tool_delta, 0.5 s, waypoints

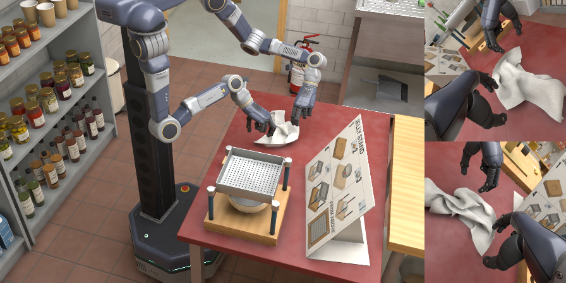R 180 1140 1430, 0 100 0, 95 0 -30, 62, tips 15 9 125, 23 85 126, 7 85 125, -10 40 66, -21 39 59. L 344 1141 1514, 0 100 0, 44 0 90, 56, tips 15 -12 124, 23 -82 125, 6 -82 125, -10 -40 66, -22 -39 60. Base. Camera 1205, 0 64 77, 100 0 0

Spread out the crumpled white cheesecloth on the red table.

R499500536500500500490t500506500i500496500m500495501r500501499l500500499 L500499536500500500491t500495500i500505500m500505500r499500500l500500500 B500500500
